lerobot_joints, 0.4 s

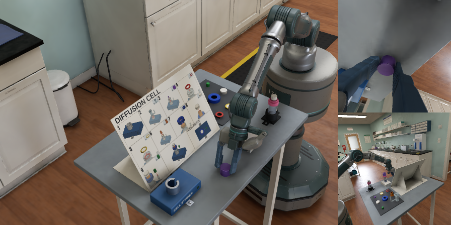R joints -19 52 67 1 40 -2, 763 261 25, 32 12 -94, -36 93 0, 38. Torso joints 131. Base. Camera 1532 933 1146, -46 -61 -64, -77 64 -5
{"j1.pos": -19.5, "j2.pos": 52.3, "j3.pos": 67.4, "j4.pos": 0.8, "j5.pos": 40.2, "j6.pos": -2.3, "grip.pos": 42, "t1.pos": 130.9, "forward.pos": 0.0, "left.pos": 0.0, "turn_left.pos": 0.0}

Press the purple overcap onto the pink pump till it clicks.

{"j1.pos": -19.7, "j2.pos": 43.8, "j3.pos": 73.3, "j4.pos": 0.8, "j5.pos": 42.7, "j6.pos": -2.2, "grip.pos": 0, "t1.pos": 131.0, "forward.pos": 0.1, "left.pos": -0.1, "turn_left.pos": 0.0}
